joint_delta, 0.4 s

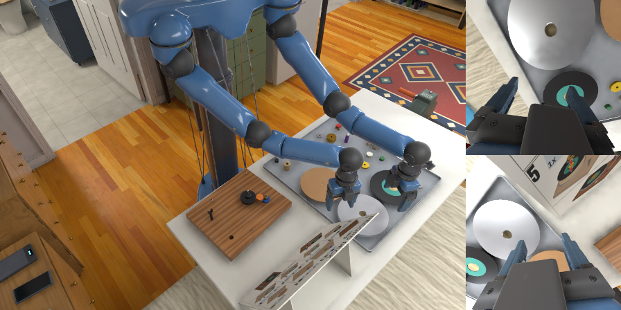R joints -29 51 52 -2 -100 51, 634 83 109, 5 -2 -100, -38 -92 0, 69. L joints 5 54 44 0 -99 -117, 713 270 108, 0 0 -100, -92 38 0, 94. Torso joints 659. Base. Camera 1053 -526 1109, -61 31 -73, 51 86 -6

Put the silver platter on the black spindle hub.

R500502506500492500500 L500501507500491500500 T458 B500500500
